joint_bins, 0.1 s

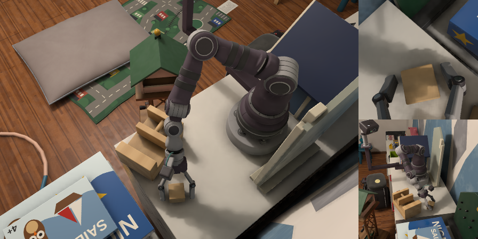R joints 51 66 44 106 1 15 91, 306 30 800, 33 53 -78, 85 -52 0, 62. Camera 415 181 1520, -29 -39 -87, -81 59 1

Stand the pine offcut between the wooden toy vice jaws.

128 128 128 128 128 128 128 91
